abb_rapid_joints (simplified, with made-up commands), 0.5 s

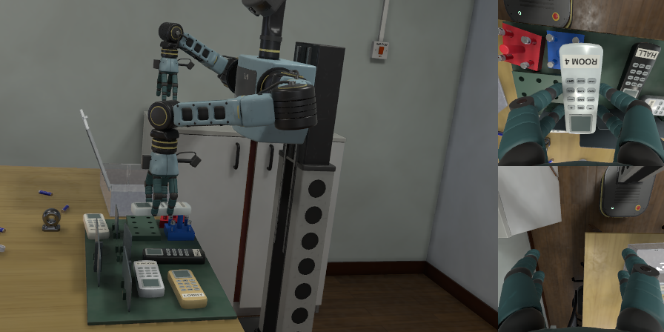R joints 111 109 -83 131 -77 115 114, 272 -419 272, 0 0 -100, 0 100 0, 112, tips 19 -66 131, 19 66 131, -19 66 131, -19 -66 131. L joints 96 78 -108 120 -95 79 137, 396 317 98, 1 0 -100, -7 100 0, 44, tips 19 30 130, 19 -30 131, -19 -30 131, -19 30 131. Torso joints 641. Base. Camera 627 1632 525, -31 -92 -23, -95 29 10
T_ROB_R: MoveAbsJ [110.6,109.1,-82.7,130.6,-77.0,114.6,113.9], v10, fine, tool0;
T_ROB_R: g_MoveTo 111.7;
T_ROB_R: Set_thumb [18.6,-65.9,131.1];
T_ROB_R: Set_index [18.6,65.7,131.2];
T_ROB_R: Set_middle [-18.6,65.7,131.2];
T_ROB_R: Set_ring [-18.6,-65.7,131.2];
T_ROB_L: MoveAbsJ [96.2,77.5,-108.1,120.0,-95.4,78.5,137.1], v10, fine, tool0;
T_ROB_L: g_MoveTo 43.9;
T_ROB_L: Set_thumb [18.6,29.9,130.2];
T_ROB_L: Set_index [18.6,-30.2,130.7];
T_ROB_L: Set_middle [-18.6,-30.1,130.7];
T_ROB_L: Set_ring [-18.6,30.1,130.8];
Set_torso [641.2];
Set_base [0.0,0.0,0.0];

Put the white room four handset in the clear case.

T_ROB_R: MoveAbsJ [110.6,109.2,-82.6,130.6,-76.9,114.7,113.8], v10, fine, tool0;
T_ROB_R: Set_thumb [18.6,-65.8,131.2];
T_ROB_L: MoveAbsJ [95.6,48.8,-105.2,118.4,-92.2,78.1,162.3], v300, fine, tool0;
T_ROB_L: g_MoveTo 28.9;
T_ROB_L: Set_thumb [18.6,14.2,125.8];
T_ROB_L: Set_index [18.6,-4.1,122.7];
T_ROB_L: Set_middle [-18.6,-5.0,122.8];
T_ROB_L: Set_ring [-18.6,4.6,123.0];
Set_base [0.0,0.1,0.0];
